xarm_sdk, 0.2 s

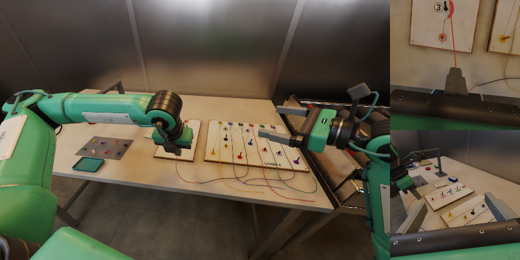R 528 -63 244, 41 89 -22, 91 -38 15, 110. L 457 203 100, 28 4 -96, 15 -99 0, 0. Camera 137 29 473, 75 26 -61, 33 -94 0
right.set_servo_cartesian([528.2, -62.5, 244.1, 145.2, -74.3, 101.2])
right.set_gripper_position(850)
left.set_servo_cartesian([457.5, 202.8, 99.6, -180.0, -16.4, 8.6])
left.set_gripper_position(0)

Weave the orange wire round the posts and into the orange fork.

right.set_servo_cartesian([527.6, -62.8, 244.3, 144.8, -74.3, 101.5])
left.set_servo_cartesian([458.4, 184.9, 71.7, -180.0, -16.2, 9.8])
